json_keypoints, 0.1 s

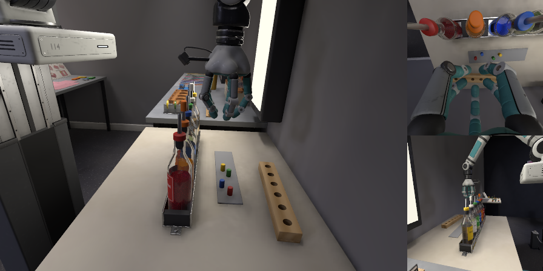R 578 -18 253, -1 0 -100, 73 68 -1, 35, tips 0 -26 147, 24 -8 146, 15 20 147, -15 21 146, -24 -8 146. Base. Camera 625 -525 401, -17 91 -39, 98 20 4
{"arm": {"points": [578.6, -17.8, 372.6, 557.8, -36.7, 252.7, 597.7, 0.7, 252.4], "thumb": [0.0, -25.5, 146.6], "index": [24.4, -7.8, 146.4], "middle": [14.9, 20.4, 146.5], "ring": [-14.7, 20.6, 146.5], "little": [-24.2, -8.0, 146.4]}, "base": [0.0, 0.0, 0.000]}

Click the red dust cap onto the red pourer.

{"arm": {"points": [601.0, -14.5, 327.6, 583.0, -35.9, 207.7, 619.1, 5.8, 207.5], "thumb": [0.0, -25.7, 146.6], "index": [24.9, -7.8, 146.5], "middle": [15.1, 20.5, 146.5], "ring": [-15.0, 20.7, 146.5], "little": [-24.5, -8.1, 146.4]}}
